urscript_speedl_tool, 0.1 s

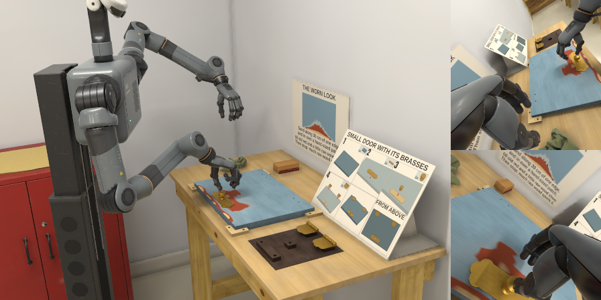R -34 722 1689, 7 100 1, 92 -7 38, 32, tips 17 23 123, 26 71 124, 6 71 125, -13 40 66. L -20 557 2032, -6 100 -5, -67 0 74, 41, tips 17 -18 123, 26 -75 125, 6 -75 125, -15 -75 121. Camera 803, -2 33 94, 100 5 0

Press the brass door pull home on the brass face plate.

speedl(in_tool([0.000, 0.000, 0.000, 0.00, 0.00, 0.00]), a=5) # right
rq_move(170) # right
set_thumb([0.000, 0.000, 0.000]) # right
set_index([0.000, 0.000, 0.000]) # right
set_middle([0.000, 0.000, 0.000]) # right
set_ring([0.000, 0.000, 0.000]) # right
speedl(in_tool([0.000, 0.000, 0.000, 0.00, 0.00, 0.00]), a=5) # left
rq_move(148) # left
set_thumb([0.000, 0.000, 0.000]) # left
set_index([0.000, 0.000, 0.000]) # left
set_middle([0.000, 0.000, 0.000]) # left
set_ring([0.000, 0.000, 0.000]) # left
